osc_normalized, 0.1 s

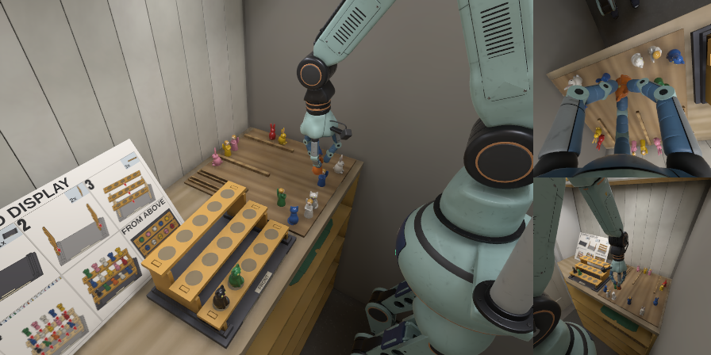R 348 -38 158, -11 -7 -99, 78 61 -13, 16, tips 0 -16 146, 14 8 146, -14 8 146. Base. Camera 118 630 643, 40 -67 -62, -86 -51 0

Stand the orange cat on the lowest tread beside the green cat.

[0.011, 0.142, -0.019, 0.001, -0.003, -0.059, 0.98, 0.000, 0.000, 0.000, 0.000, 0.000, 0.000, 0.000, 0.000, 0.000, 0.000, 0.000, 0.000]
